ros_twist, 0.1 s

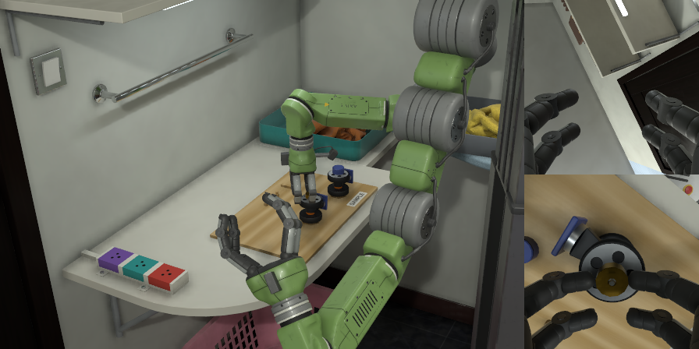R 385 -186 837, -1 0 -100, -20 98 0, 27, tips 19 -21 131, 18 21 131, -18 20 130, -18 -21 131. L 409 450 1154, 43 -53 73, 89 11 -45, 61, tips 19 39 147, 18 -39 147, -18 -39 147, -18 39 147. Base. Camera 233 1407 1697, 14 -89 -44, -99 -14 -4

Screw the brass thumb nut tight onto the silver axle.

right_twist: {linear: {x: -0.013, y: 0.035, z: 0.001}, angular: {x: 0.03, y: -0.07, z: 1.81}}
right_gripper: {position: 0.027}
right_thumb: {thumb_x: 0.000, thumb_y: 0.000, thumb_z: 0.000}
right_index: {index_x: 0.000, index_y: 0.000, index_z: 0.000}
right_middle: {middle_x: 0.000, middle_y: 0.000, middle_z: 0.000}
right_ring: {ring_x: 0.000, ring_y: 0.000, ring_z: 0.000}
left_twist: {linear: {x: 0.000, y: 0.000, z: 0.000}, angular: {x: 0.00, y: 0.00, z: 0.00}}
left_gripper: {position: 0.062}
left_thumb: {thumb_x: 0.000, thumb_y: 0.000, thumb_z: 0.000}
left_index: {index_x: 0.000, index_y: 0.000, index_z: 0.000}
left_middle: {middle_x: 0.000, middle_y: 0.000, middle_z: 0.000}
left_ring: {ring_x: 0.000, ring_y: 0.000, ring_z: 0.000}
cmd_vel: {linear: {x: 0.000, y: 0.000}, angular: {z: 0.00}}
